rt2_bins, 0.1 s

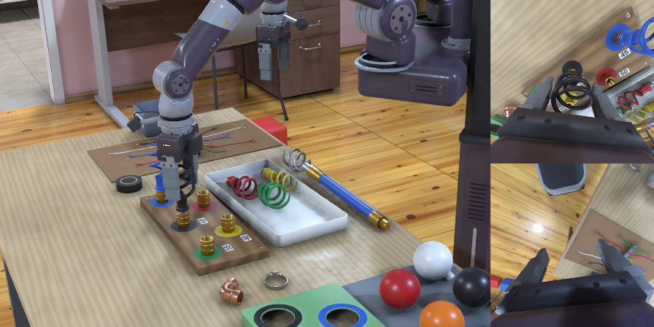R 412 26 178, 0 0 -100, 0 100 0, 94. L 336 608 110, 0 0 -100, 10 -99 0, 72. Camera -512 1854 803, 45 -80 -40, -88 -47 -4

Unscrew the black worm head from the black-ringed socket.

0 128 128 128 128 128 128 0 128 128 128 128 128 83 61
